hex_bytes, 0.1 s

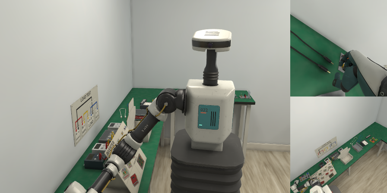R -388 877 985, 4 98 18, -90 -4 44, 11, tips 17 29 107, 17 66 108, 6 44 74, -10 40 66, -21 39 60. Base. Camera 920, 0 30 96, 100 1 0

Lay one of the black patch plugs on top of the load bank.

8587EA82C7D8803809E1C800800800800800800800800800800800800800800800800800800
